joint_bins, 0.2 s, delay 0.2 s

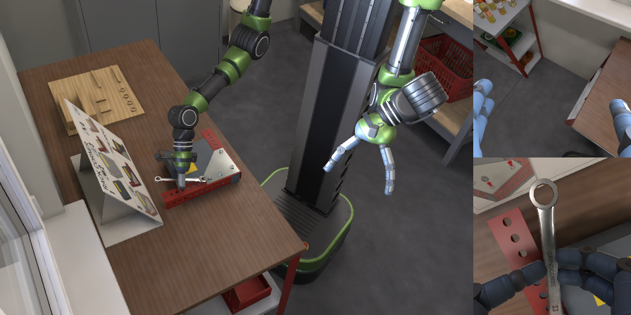R joints 0 12 65 33 -49 111, 597 -187 71, 11 -10 -99, -64 -77 1, 7, tips 0 -13 128, 12 11 130, -12 11 130. L joints 28 3 134 49 -108 80, 512 338 434, 62 16 -77, 12 -99 -11, 126, tips 0 75 145, 12 -74 147, -12 -74 147. Torso joints 838. Base. Camera 1232 505 1229, -54 -39 -74, -63 78 4

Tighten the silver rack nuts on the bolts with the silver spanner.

131 124 146 134 107 106 0 128 128 128 128 128 128 128 128 128 128 128 128 128 128 128 255 128 128 128 128 128 128 128 128 128 128 128 128 128
